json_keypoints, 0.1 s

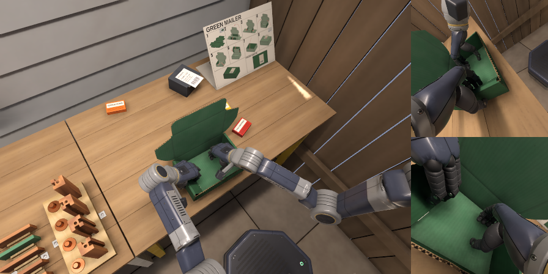R 547 -15 17, 0 0 -100, 100 -9 0, 47, tips 16 16 124, 21 78 125, 4 78 125, -13 78 121, -27 80 109. L 554 136 42, 0 -1 -100, 6 100 -1, 36, tips 15 -24 124, 21 -74 125, 4 -76 125, -12 -76 122, -28 -73 110. Base. Camera 330 335 896, 33 -39 -86, -67 -74 7
{"right": {"points": [546.9, -15.7, 137.3, 514.0, -12.4, 17.3, 580.4, -18.1, 17.4], "thumb": [15.9, 16.0, 124.2], "index": [21.0, 77.6, 125.2], "middle": [3.8, 77.9, 125.1], "ring": [-12.8, 77.8, 121.5], "little": [-27.2, 80.3, 109.3]}, "left": {"points": [553.4, 137.8, 161.8, 555.4, 164.1, 41.4, 552.0, 108.3, 42.2], "thumb": [15.3, -24.0, 123.6], "index": [21.1, -73.9, 124.8], "middle": [3.8, -75.8, 125.2], "ring": [-12.5, -76.4, 121.6], "little": [-27.7, -72.8, 109.6]}, "base": [0.0, 0.0, 0.000]}

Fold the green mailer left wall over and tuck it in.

{"right": {"points": [546.7, -16.3, 133.6, 513.1, -13.7, 13.7, 580.0, -19.3, 13.6], "thumb": [13.6, 15.9, 124.2], "index": [21.1, 78.4, 125.2], "middle": [3.6, 78.6, 125.1], "ring": [-12.8, 77.8, 121.4], "little": [-27.3, 80.4, 109.3]}, "left": {"points": [554.7, 144.7, 164.0, 555.9, 165.5, 43.2, 552.9, 115.7, 44.9], "thumb": [15.3, -27.0, 123.6], "index": [21.0, -71.2, 124.7], "middle": [3.8, -72.2, 124.9], "ring": [-12.5, -76.0, 120.9], "little": [-27.6, -71.9, 109.6]}, "base": [0.2, 0.1, 0.001]}
